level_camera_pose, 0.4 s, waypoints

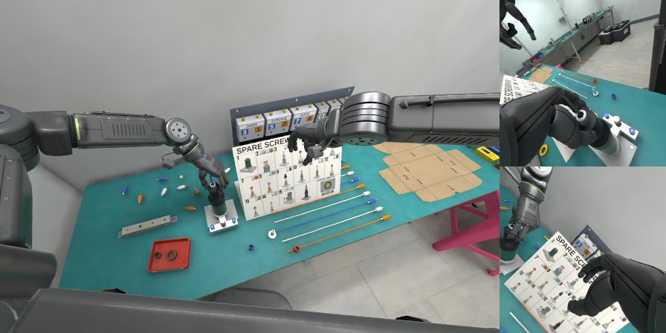R 131 366 324, 0 100 0, -44 0 90, 40, tips 12 13 105, 20 66 105, 5 65 105, -8 34 56, -18 33 50. L -114 503 308, -4 97 -24, -99 -1 13, 31, tips 13 -18 104, 21 -61 105, 6 -61 105, -8 -33 49, -18 -33 44. Base. Head 4 52. Camera 698, 0 79 61, 100 0 0
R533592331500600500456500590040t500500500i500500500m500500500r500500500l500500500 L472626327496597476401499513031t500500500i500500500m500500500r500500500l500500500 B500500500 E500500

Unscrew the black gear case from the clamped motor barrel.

L471626327516597482425500434016t501489498i497508498m499507499l500499499
